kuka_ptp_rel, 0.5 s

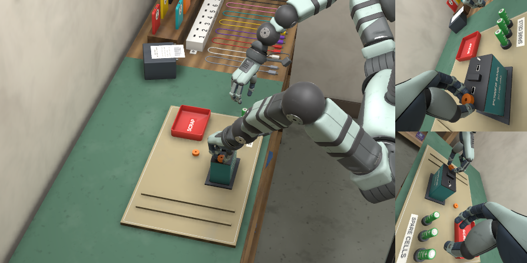R joints 147 50 28 118 24 -18 -76, 462 -197 1000, 0 -1 -100, 58 81 -1, 34, tips 12 16 104, 20 63 105, 5 62 105, -8 34 55. L joints 141 10 29 118 9 5 -29, 479 43 964, -1 0 -100, -80 60 1, 15, tips 12 -27 104, 20 -55 105, 5 -54 105, -8 -36 47. Torso joints 722. Base. Camera 265 1357 2236, 16 -73 -66, -97 -23 2

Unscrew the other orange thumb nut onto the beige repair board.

R: PTP_REL {A1 -0.11, A2 -0.20, A3 0.13, A4 -0.14, A5 -0.02, A6 -0.07, A7 0.14}
R: GRIP(34.4)
L: PTP_REL {A1 0.74, A2 -21.45, A3 11.51, A4 -6.96, A5 35.94, A6 -12.57, A7 68.59}
L: GRIP(0.3)
